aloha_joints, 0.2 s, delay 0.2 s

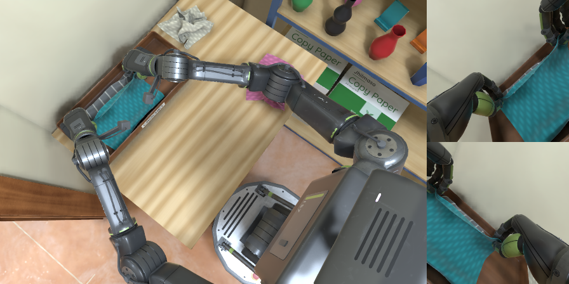R joints 64 19 -53 70 28 -58 34, 710 -103 99, 29 5 -95, 94 15 30, 0, tips 16 42 123, 21 55 125, 4 51 125, -12 48 121, -27 50 110. L joints 61 15 -43 64 30 -55 18, 721 102 90, 28 -7 -96, -92 25 -29, 0, tips 16 -43 122, 21 -57 125, 4 -57 124, -13 -54 122, -28 -55 109. Torso joints 380. Base. Camera 259 101 933, 14 -21 -97, -80 -60 1
[1.058, 0.261, -0.758, 1.122, 0.530, -0.954, 0.316, 0.00, 0.016, -0.043, 0.122, 0.021, -0.057, 0.125, 0.004, -0.057, 0.124, -0.013, -0.054, 0.122, -0.028, -0.055, 0.109, 1.109, 0.329, -0.922, 1.224, 0.483, -1.005, 0.598, 0.00, 0.016, 0.042, 0.123, 0.021, 0.055, 0.125, 0.004, 0.051, 0.125, -0.012, 0.048, 0.121, -0.027, 0.050, 0.110, 0.380, 0.000, 0.000, 0.000]

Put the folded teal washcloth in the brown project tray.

[1.032, 0.270, -0.760, 1.158, 0.511, -0.972, 0.343, 0.00, 0.017, -0.050, 0.119, 0.021, -0.051, 0.123, 0.004, -0.055, 0.124, -0.013, -0.054, 0.122, -0.028, -0.055, 0.109, 1.090, 0.337, -0.927, 1.241, 0.484, -1.007, 0.595, 0.00, 0.017, 0.052, 0.119, 0.021, 0.050, 0.123, 0.004, 0.047, 0.123, -0.012, 0.048, 0.121, -0.027, 0.050, 0.110, 0.380, 0.000, 0.000, 0.000]
